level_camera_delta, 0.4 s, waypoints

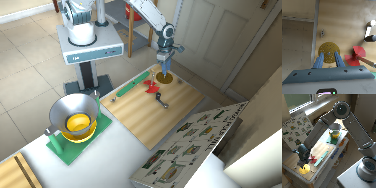R 200 654 734, 22 97 -14, -55 1 -83, 36. Base. Camera 724, 7 76 64, 100 -9 0

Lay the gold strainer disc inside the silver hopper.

R500543502500501500500 B500500500
